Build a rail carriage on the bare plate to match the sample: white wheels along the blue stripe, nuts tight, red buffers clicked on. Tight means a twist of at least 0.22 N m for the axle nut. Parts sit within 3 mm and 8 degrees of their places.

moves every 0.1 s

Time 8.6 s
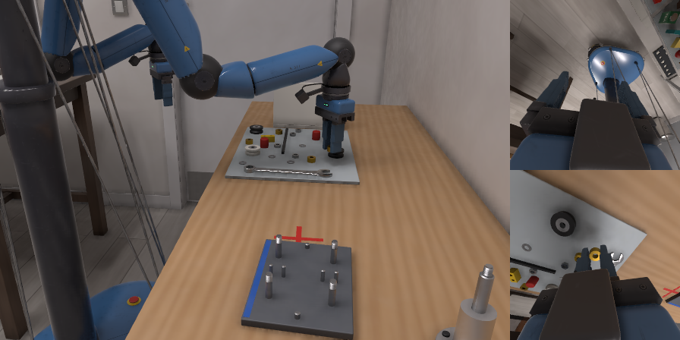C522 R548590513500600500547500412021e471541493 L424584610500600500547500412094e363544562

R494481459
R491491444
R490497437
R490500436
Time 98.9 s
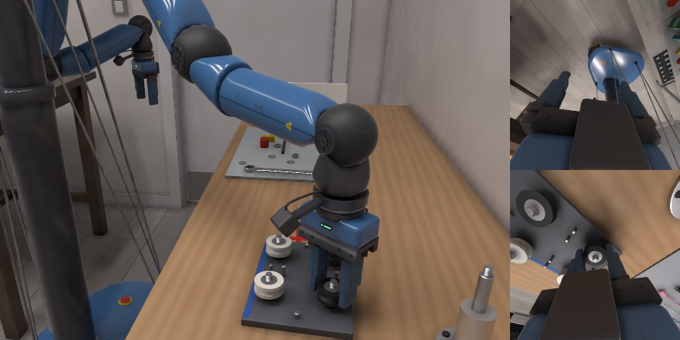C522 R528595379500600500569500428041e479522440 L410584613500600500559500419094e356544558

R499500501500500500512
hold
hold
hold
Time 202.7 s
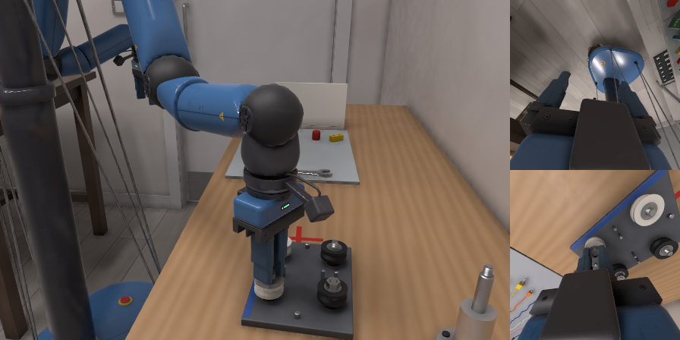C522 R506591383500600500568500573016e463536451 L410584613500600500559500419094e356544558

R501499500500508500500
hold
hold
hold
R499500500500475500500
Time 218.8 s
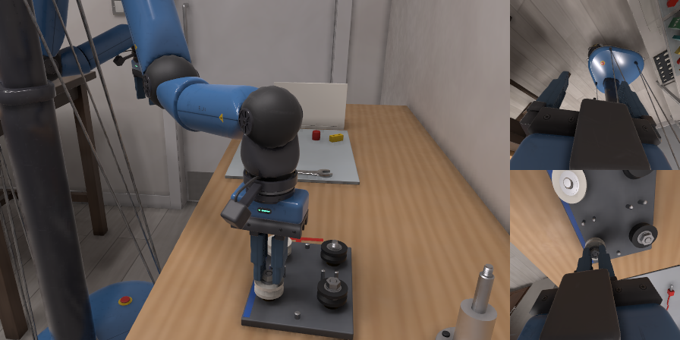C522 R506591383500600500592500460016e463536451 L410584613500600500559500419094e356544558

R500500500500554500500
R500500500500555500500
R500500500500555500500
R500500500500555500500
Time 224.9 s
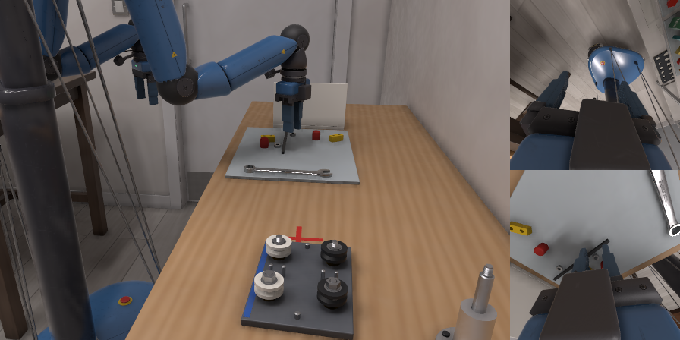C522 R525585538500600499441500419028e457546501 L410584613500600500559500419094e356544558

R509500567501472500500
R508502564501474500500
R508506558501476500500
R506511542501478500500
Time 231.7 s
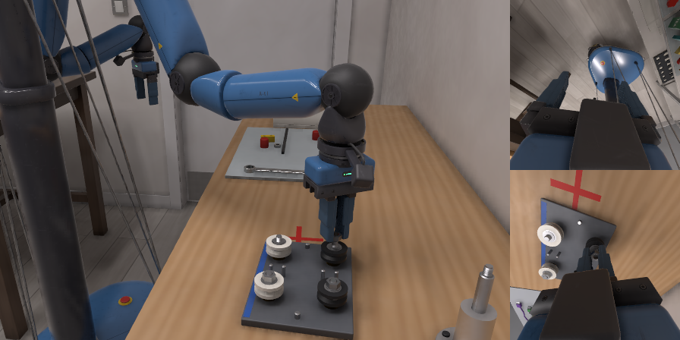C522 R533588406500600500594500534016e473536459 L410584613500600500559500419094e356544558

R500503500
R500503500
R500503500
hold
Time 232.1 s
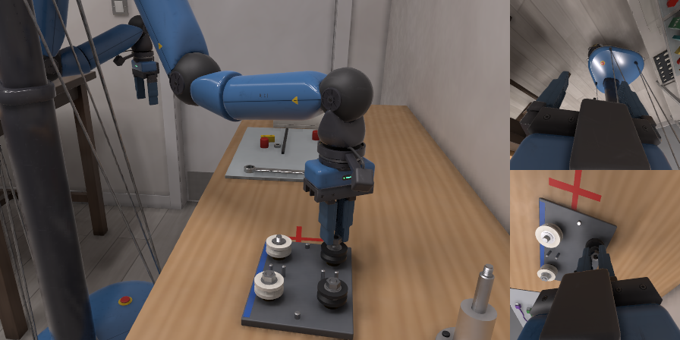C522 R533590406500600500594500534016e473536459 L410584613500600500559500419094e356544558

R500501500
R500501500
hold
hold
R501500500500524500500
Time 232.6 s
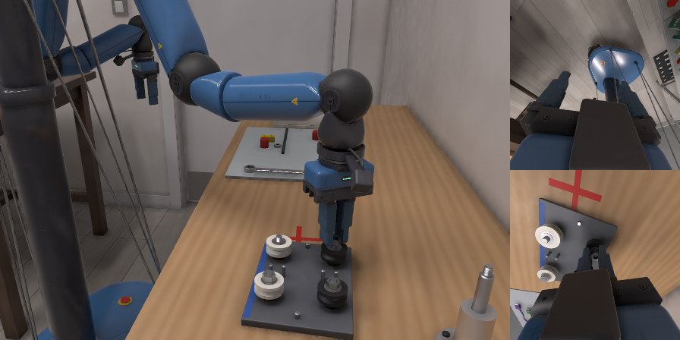C522 R533590406500600500594500534016e473536459 L410584613500600500559500419094e356544558

R502500500500548500500
R502500500500555500500
R502500499500556500500
R502500499500556500500
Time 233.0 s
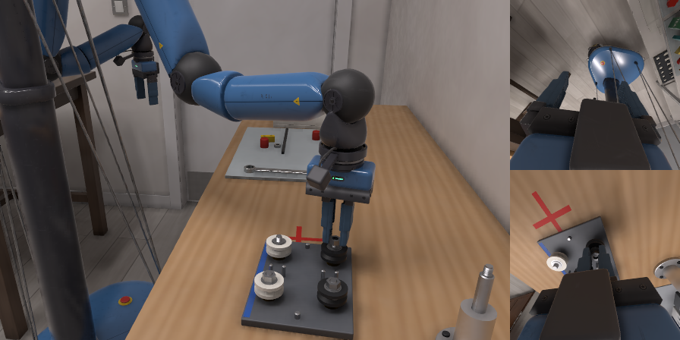C522 R534590406500600500590500456016e474535459 L410584613500600500559500419094e356544558

R501500498500556500500
R501500498500556500500
R500500498500557500500
R500499498500557500500
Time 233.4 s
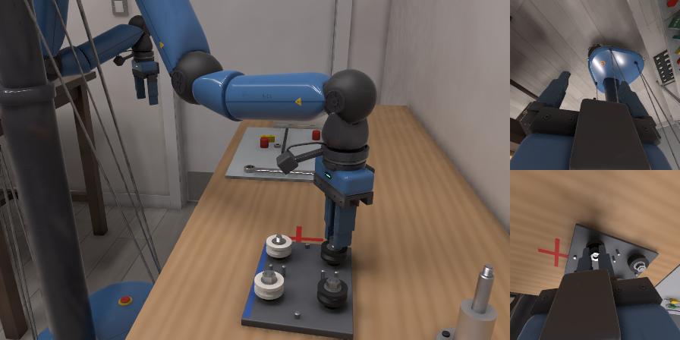C522 R534590405501600500524500403016e474535458 L410584613500600500559500419094e356544558

R499499498500556500500
R499499498500556500500
R498499499500557500500
R498499499501557500500
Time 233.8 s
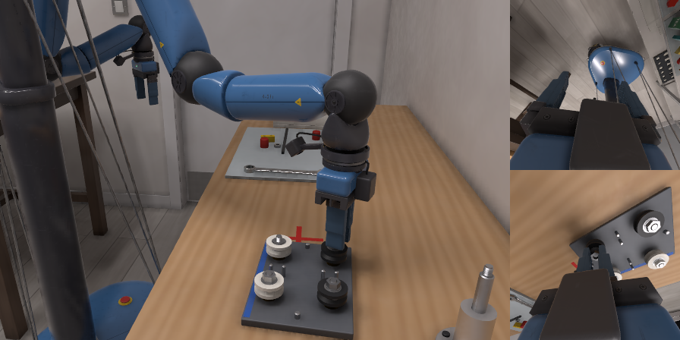C522 R534590404500600500450500413016e474535458 L410584613500600500559500419094e356544558

R498499499501556500500
R498499500500556500500
R497499500500556500500
R498499501501556500500
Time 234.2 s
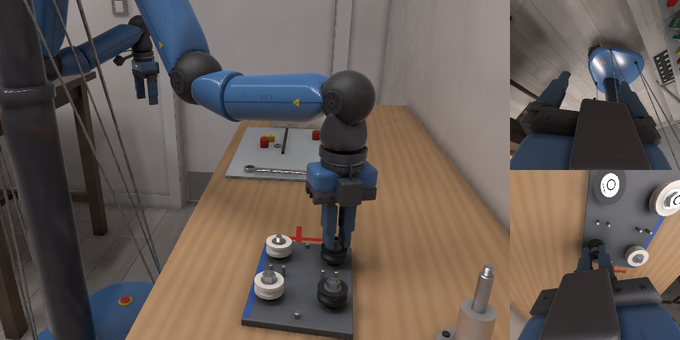C522 R533590403500600500400500493016e474535458 L410584613500600500559500419094e356544558

R498499501501557500500
R498499502500556500500
R498499502500556500500
R499499502500557500500
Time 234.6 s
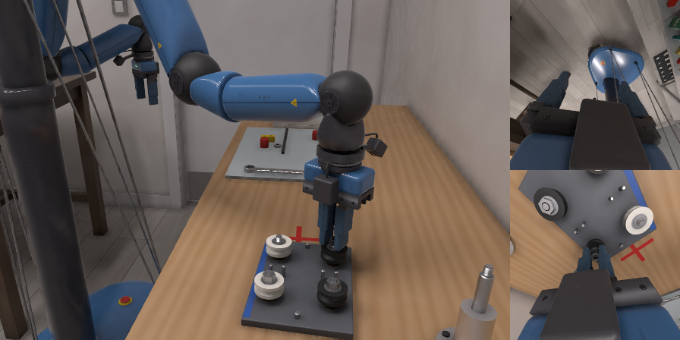C522 R532590404500600500431500572016e473535458 L410584613500600500559500419094e356544558

R499499503500557500500
R500499503500556500500
R500499503500555500500
R501499502500550499500
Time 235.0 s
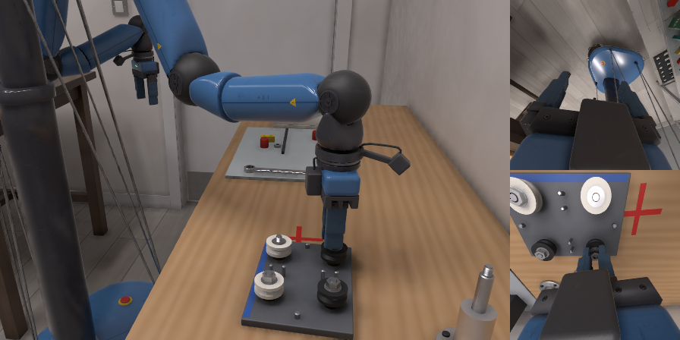C522 R532590405500600500510500599016e473536459 L410584613500600500559500419094e356544558

R501499502500542500510
R501499501500525500500
hold
hold
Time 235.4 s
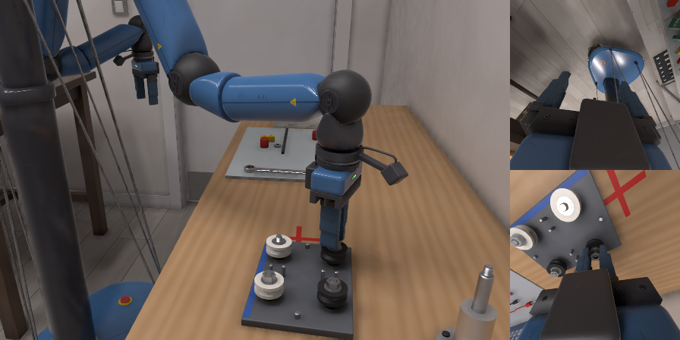C522 R532590405500600500549500587026e473536459 L410584613500600500559500419094e356544558

hold
R500500500500500500500
hold
R499500500
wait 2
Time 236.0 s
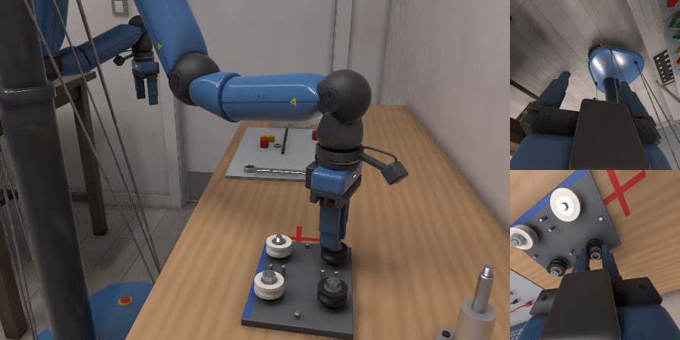C522 R532590405500600500548500587026e473536459 L410584613500600500559500419094e356544558

hold
R500500499500475500500
R501500498500451500500
R501499498500443500500
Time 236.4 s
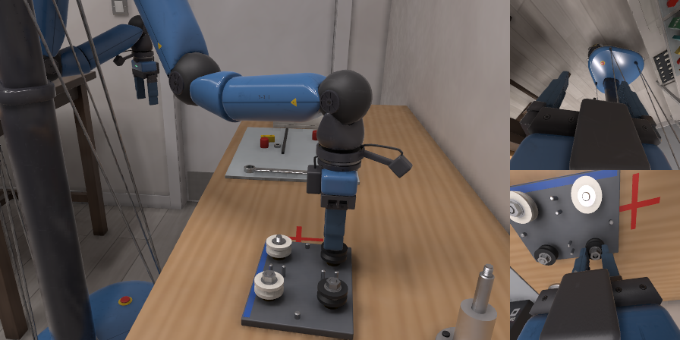C522 R532590405500600500502500600026e473536459 L410584613500600500559500419094e356544558

R501499499500442500500
R501500500500443500500
R502500500500443500500
R502499500500442500500
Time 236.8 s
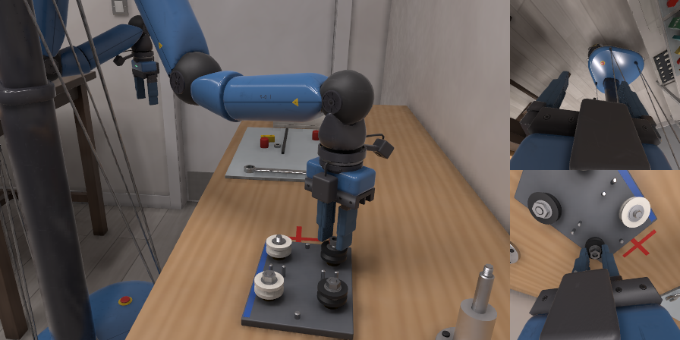C522 R533590405500600500431500573026e474535458 L410584613500600500559500419094e356544558

R501499501500442500500
R500500501500443500500
R500500500500443500500
R500500500500442500500
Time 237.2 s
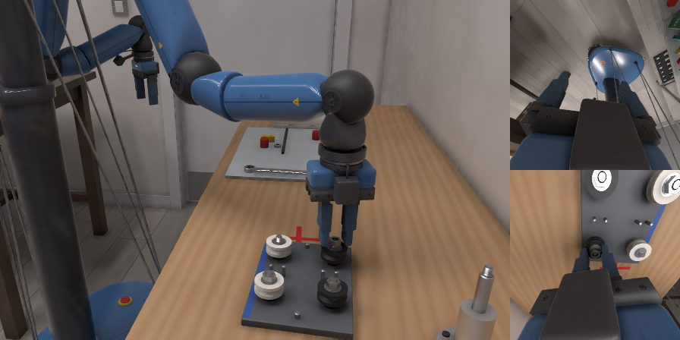C522 R533590405500600500402500481026e474535458 L410584613500600500559500419094e356544558

R500500500500442500500
R500499500500443500500
R500499500500443500500
R500500500500442500500
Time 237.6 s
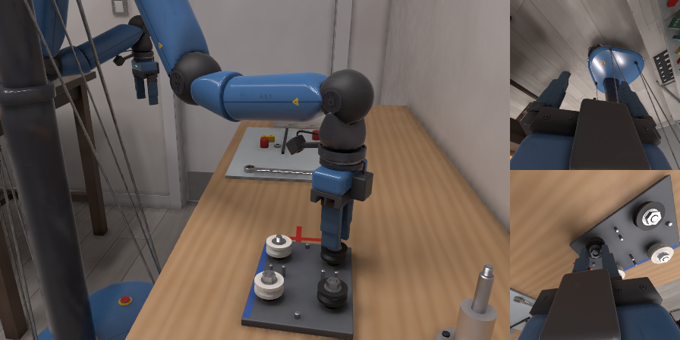C522 R533590405500600500453500412026e474535458 L410584613500600500559500419094e356544558

R500500500500442500500
R500500500500442500500
R499500500500443500500
R499499500500443500500
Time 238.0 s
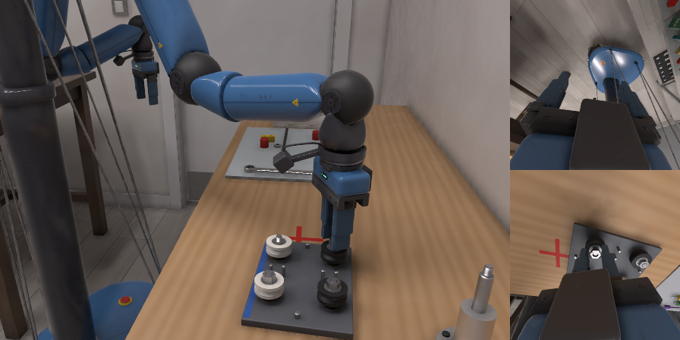C522 R533590405500600500539500408026e474535458 L410584613500600500559500419094e356544558

R500499500500442500500
R500500500499442500500
R500500500499444500500
R500500500500449500500
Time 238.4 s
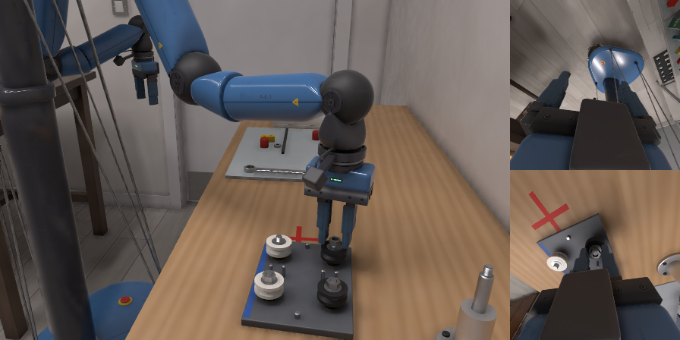C522 R533590405500600500592500462026e474535458 L410584613500600500559500419094e356544558

R500499500500457500474
R500500500500475500500
R500500500500492500500
hold
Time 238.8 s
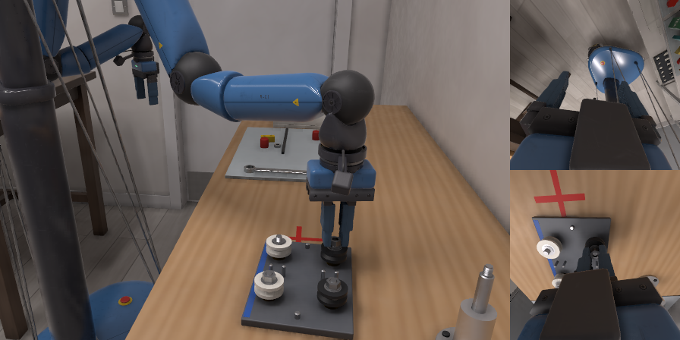C522 R533590405500600500600500502017e474535458 L410584613500600500559500419094e356544558

hold
hold
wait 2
R500499500500525500500
R500499500500549500500
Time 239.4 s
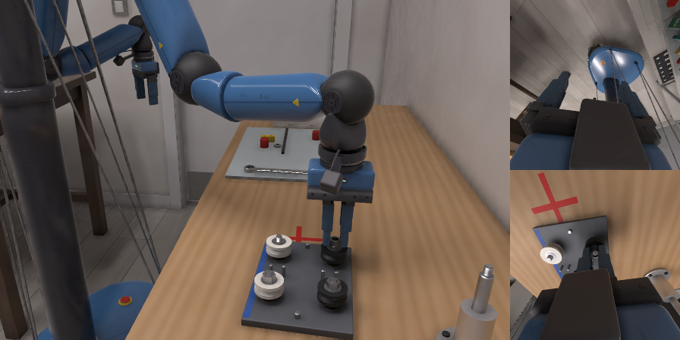C522 R533590405500600500599500486016e474535458 L410584613500600500559500419094e356544558

R500499500500557500500
R500499500500558500500
R500499500500557500500
R500499500500557500500
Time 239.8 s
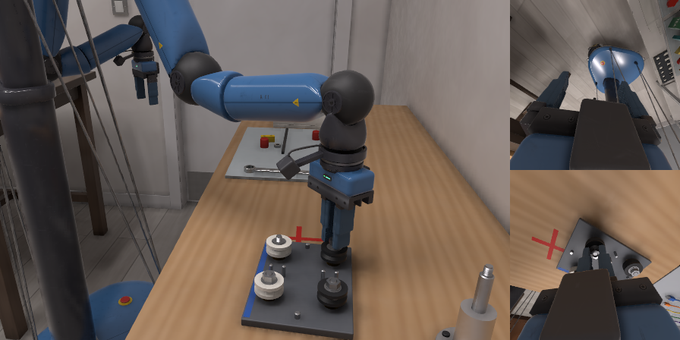C522 R533590405500600500542500409016e474535458 L410584613500600500559500419094e356544558

R500499500500558500500
R499499500500557500500
R499499500500557500500
R499499500500558500500
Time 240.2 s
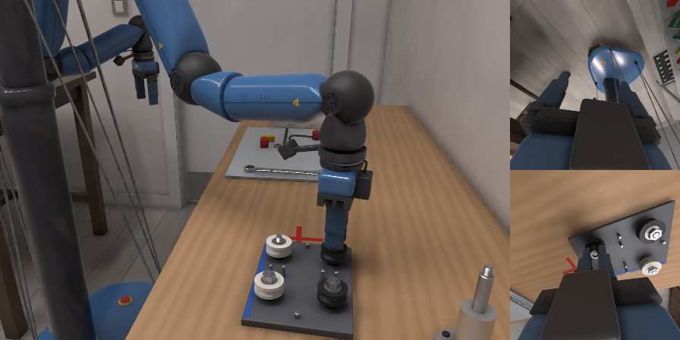C522 R533590405500600500456500410016e474535458 L410584613500600500559500419094e356544558

R500499501500558500500
R500499501501557500500
R500499501501557500500
R500499501500558500500
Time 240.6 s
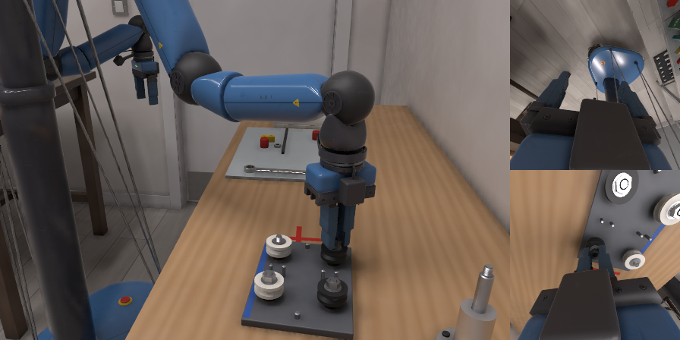C522 R533590405500600500402500478016e474535458 L410584613500600500559500419094e356544558

R500499501500558500500
R500499501500557500500
R500499501500557500500
R500499501500558500500
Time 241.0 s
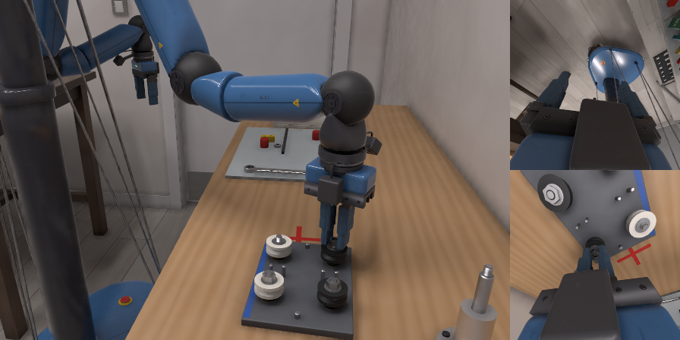C522 R533590405500600500415500553016e474535458 L410584613500600500559500419094e356544558

R500499501500558500500
R500499501500558500500
R500499500500557500500
R500499500500556500500
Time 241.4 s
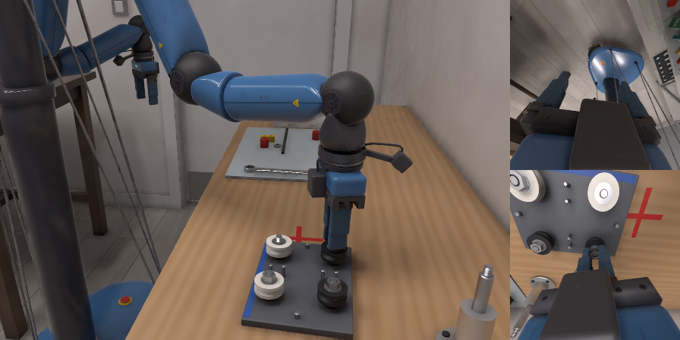C522 R533590405500600500498500600016e474535458 L410584613500600500559500419094e356544558

R500499500500551500500
R501499500500543500510
R501499500500525500500
R501499500500508500500
